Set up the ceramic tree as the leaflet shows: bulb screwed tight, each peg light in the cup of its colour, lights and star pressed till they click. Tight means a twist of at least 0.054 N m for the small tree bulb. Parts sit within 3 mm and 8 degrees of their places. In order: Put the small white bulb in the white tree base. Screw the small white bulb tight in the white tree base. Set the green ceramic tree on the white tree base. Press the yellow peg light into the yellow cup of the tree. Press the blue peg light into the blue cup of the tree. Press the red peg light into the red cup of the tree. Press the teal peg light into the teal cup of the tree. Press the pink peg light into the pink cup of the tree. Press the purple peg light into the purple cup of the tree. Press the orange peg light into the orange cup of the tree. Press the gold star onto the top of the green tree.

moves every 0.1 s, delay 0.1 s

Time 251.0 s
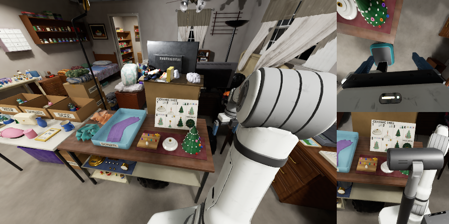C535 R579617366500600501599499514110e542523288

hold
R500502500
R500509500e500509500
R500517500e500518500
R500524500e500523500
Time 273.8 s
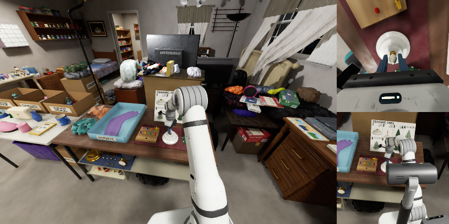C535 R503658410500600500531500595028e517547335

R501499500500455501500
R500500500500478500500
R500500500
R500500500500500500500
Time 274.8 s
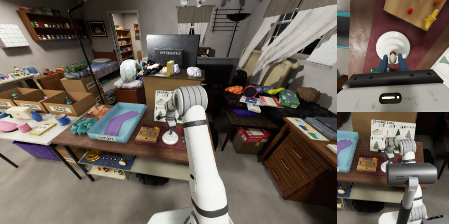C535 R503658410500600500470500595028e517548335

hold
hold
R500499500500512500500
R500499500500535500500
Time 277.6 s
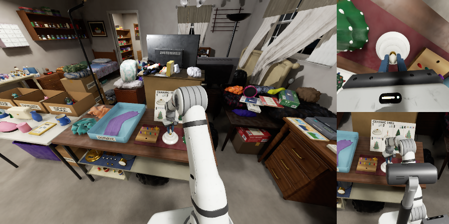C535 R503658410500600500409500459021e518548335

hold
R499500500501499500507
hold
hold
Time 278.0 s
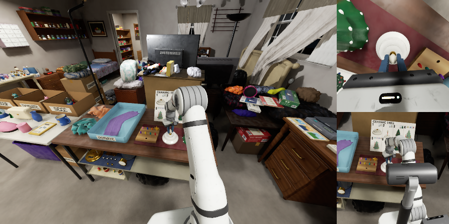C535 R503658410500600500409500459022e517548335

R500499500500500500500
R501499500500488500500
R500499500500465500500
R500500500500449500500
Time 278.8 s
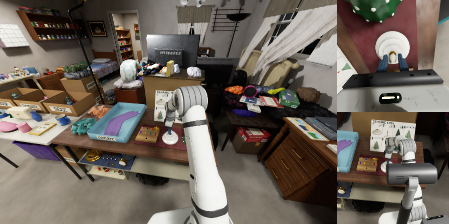C535 R503658410500600500481500402028e517548335

R500500500500443501500
R501500500500443501500
R500499500500443501500
R500499499500444500500
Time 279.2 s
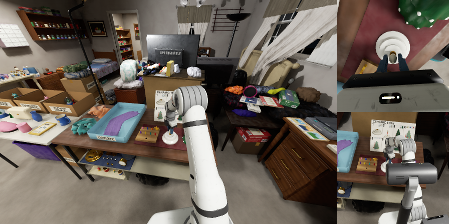C535 R503658410500600500560500420028e518548335

R500499500500444500500
R500500500499443500500
R500500500499443501500
R500500500500443501500
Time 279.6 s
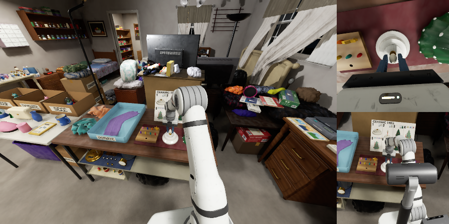C535 R503658410500600500600500490028e518548335

R500500500500443501500
R500500499500443500500
R500500500500443500500
R500499500500443500500
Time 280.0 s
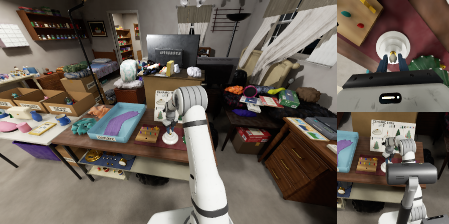C535 R503658410500600500574500567028e518548335

R500499500500444500500
R500500499500444501500
R500500499500443501500
R501499500500455500500
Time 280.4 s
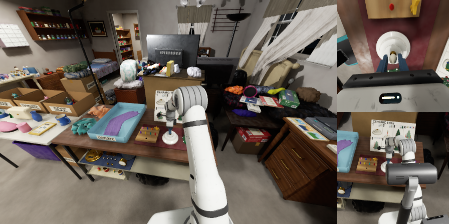C535 R503658410500600500500500600028e518548335

R500499500500478500500
R500500500500494500500
R500500500
R500500500500500500497
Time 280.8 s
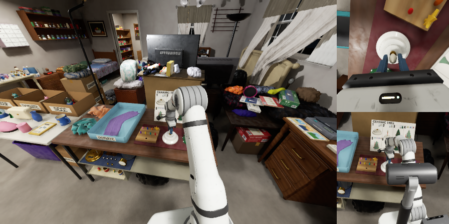C535 R503658410500600500470500595028e518547335

hold
hold
R500500500500501500497
hold
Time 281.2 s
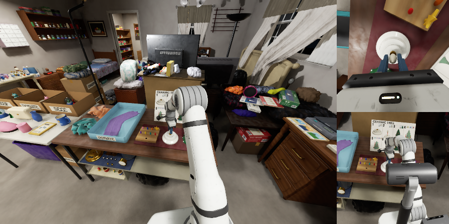C535 R503658410500600500470500595022e518548335

R500500500500500500497
hold
hold
R500500500500512500500
R500500500500535500500
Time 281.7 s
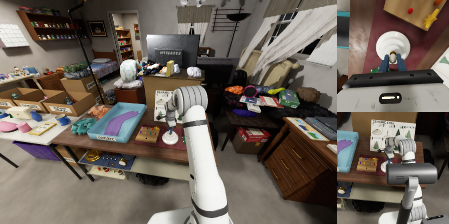C535 R503658410500600500472500596022e518548335

R500500500500551499500
R500500500500556499500
R500500500500557500500
R500500499500557500500
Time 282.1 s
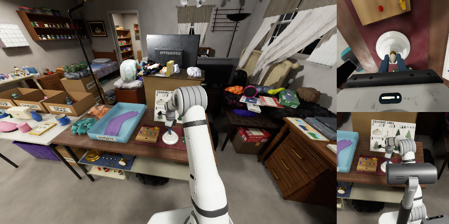C535 R503658410500600500543500590022e517548335

R500500499500557499500
R500500499500557499500
R500500499500557499500
R500500499500556500500
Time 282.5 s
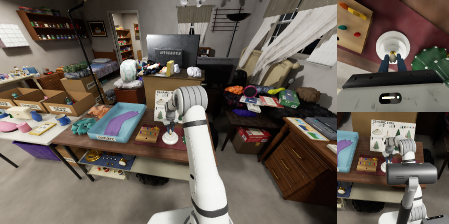C535 R503658410500600500596500529022e518548335

R500500499500556500500
R500500499500557499500
R500500499500557499500
R499500499500557499500
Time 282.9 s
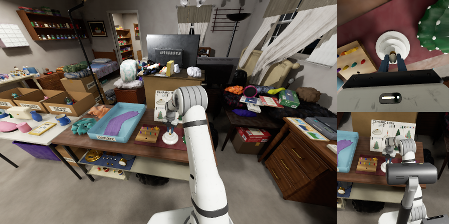C535 R503658410500600500586500449022e518548335

R499500499500557500500
R499500499500557500500
R499500500500557500500
R499500500500557499500
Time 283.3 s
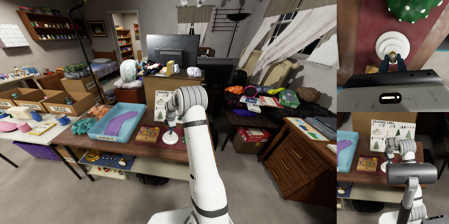C535 R503658410500600500520500402022e518548335

R499500500500557499500
R499500500500557500500
R499500500501557500500
R499500500501557499500
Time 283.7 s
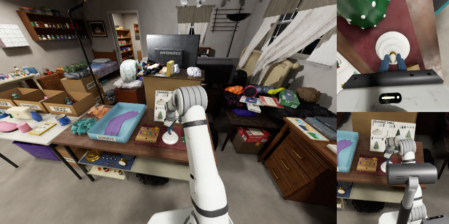C535 R503658410500600500441500420022e517548335

R500500500500544500500
R500500499500522500500
hold
R500500500500501500500
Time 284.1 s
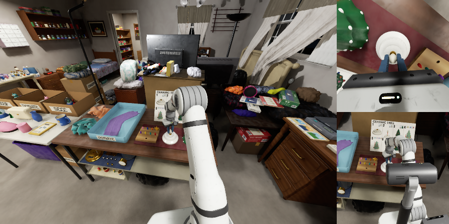C535 R503658410500600500409500458022e517548335

hold
R500500500500500500513
hold
hold
hold
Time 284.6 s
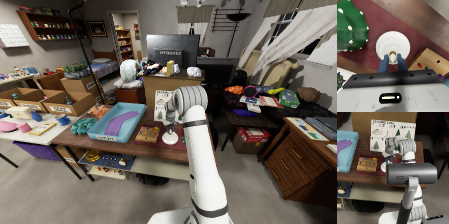C535 R503658410500600500409500458029e517548335

hold
hold
R500495500500493500500
R500487500500481500500
R500477500500468500500
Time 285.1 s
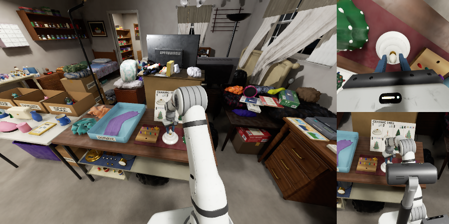C535 R503658410500600500411500455035e518547334

R501470500500457501500
R503467499499451501500
R506466500499449500500
R510468500500448500500
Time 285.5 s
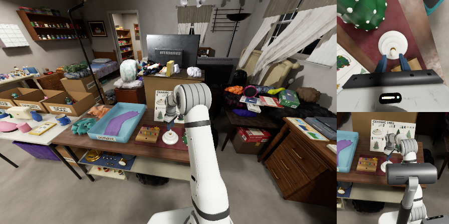C535 R503646410500600500450500414035e519543330

R513470499500448501500
R517471498500448501500
R519472498500448500500
R520473499499448500500
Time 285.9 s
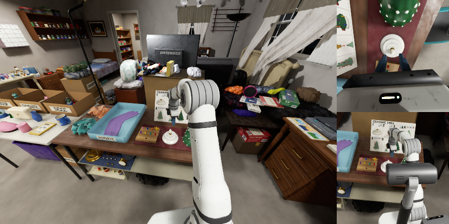C535 R509633409500600501523501403035e522539325

R521473499499448500500
R522474499500447500500
R523475498500447501500
R525477497499448500500
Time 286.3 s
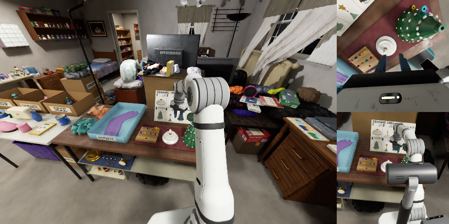C535 R518622409500600501584500446035e526536320

R528479498500448500500
R532482497500448500500
R538487497500448500500
R540495497500453500500
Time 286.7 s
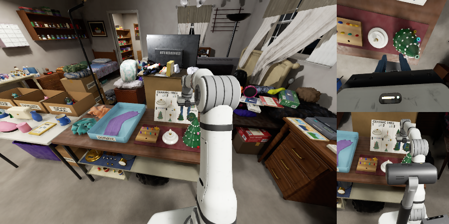C535 R529613407500600500598500520035e531533317

R537502497499462500500
R529507497499474500500
R518509498500487500500
R509507499500495500500
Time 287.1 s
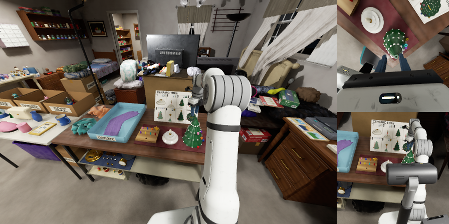C535 R544613406500600500572501569035e536533317

hold
hold
hold
hold
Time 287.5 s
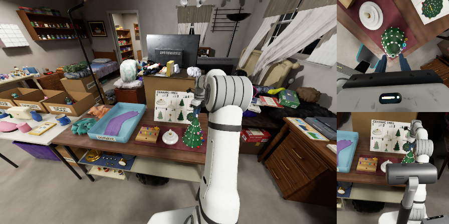C535 R547615406500600499569501572035e537534317

hold
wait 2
R501507499
R501514499
R501515499
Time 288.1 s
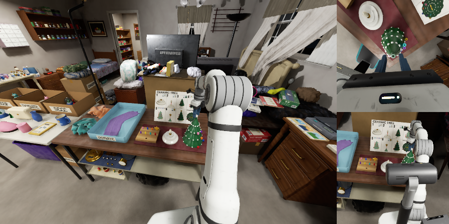C535 R547617406500600499569501572035e537534317

R500512499
R500507499
hold
hold
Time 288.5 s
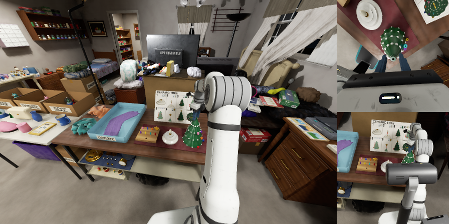C535 R547621406500600500569500572035e537534318

R500500500501500500466
hold
R500499499
hold
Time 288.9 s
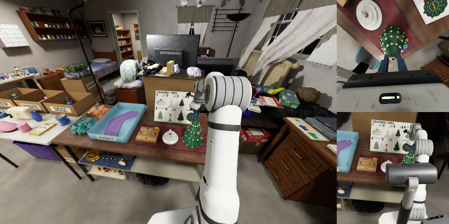C535 R547621406500600500569500572019e537534318

hold
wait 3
R499487499499501500500
R497474500499503500500
R491459501501511500500
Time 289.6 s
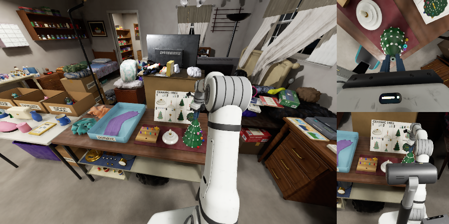C535 R547620405500600500570500572016e537534318

R484450502501519499500
R478448503500526499500
R474452503500530499500
R469463503500532500500
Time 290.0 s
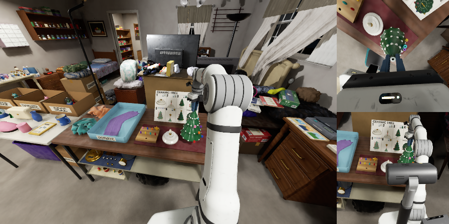C535 R541602406500600500586500552015e535532315

R465472503501533500500
R462484504500533500500
R461491504500533500500
R459496504500533500500
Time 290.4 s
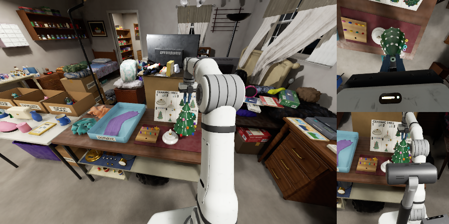C535 R527591408500600500600500506015e529532315

R459497504500533500500
R463499503500531500500
R468503502500528500500
R478513501500522500500
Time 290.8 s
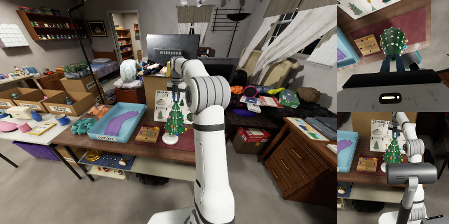C535 R510591410500600500592500460015e523534318

R488523500500516500500
R496526499500511500500
R499523498500507500500
R500519499500504500500
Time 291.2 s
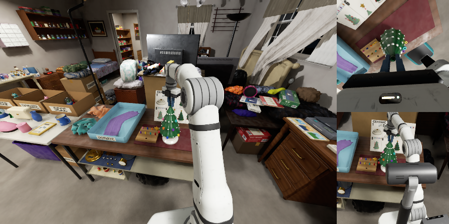C535 R503600410500600500578500437014e521536319

R501510499500503500500
R501501499
hold
hold
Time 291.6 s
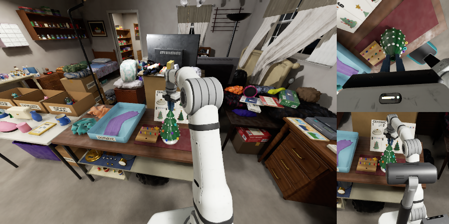C535 R503606410500600500575500434015e521536320

hold
R500497499
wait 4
R500496499
hold
hold
R502499499
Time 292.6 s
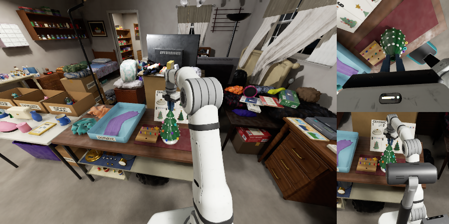C535 R503606410500600500575500434015e521536320

R503501500
R502503500499500500500
R501503500
R500504499
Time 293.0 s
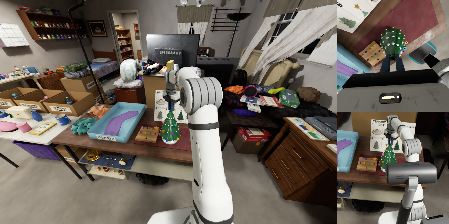C535 R504608411500600500575500434015e521536320

R500503499
R500502499
R500501499
hold
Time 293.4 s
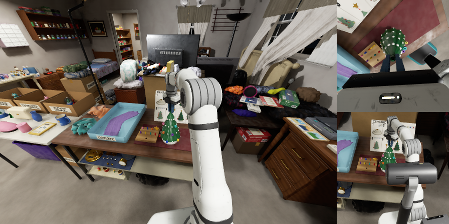C535 R504611411500600500575500434015e521537321

hold
hold
R501503500500500500515
hold
hold
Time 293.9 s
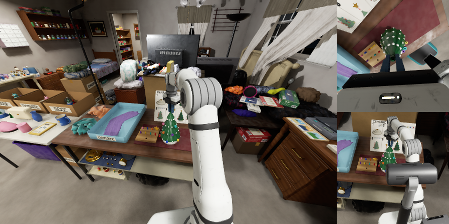C535 R504611411500600500575500434016e521536321

hold
hold
hold
R496495496
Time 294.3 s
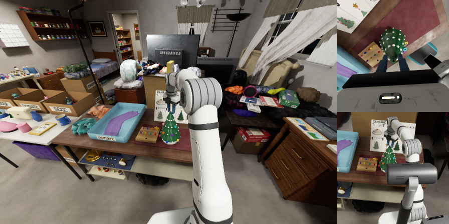C535 R504611411500600500575500434030e521537321

R489487488
R481489483502496499500
R473503482504489497500
R467520486505485496500
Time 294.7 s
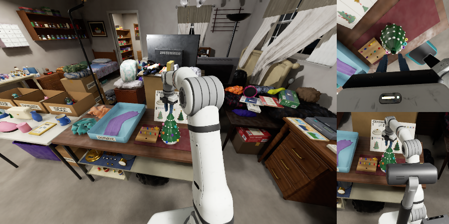C535 R498608406501600502578501437030e519534317

R465532490506484496500
R465539495506484496493
R464541499506484497500
R463541505506484498500
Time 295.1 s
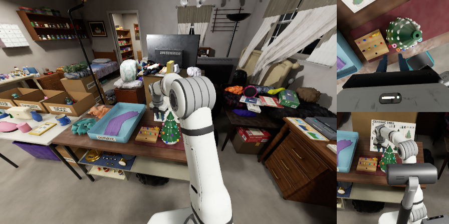C535 R483622402506599511590500457028e513534314

R464541510507484498500
R464539515507484498500
R464538519507485499500
R464537522507485500500
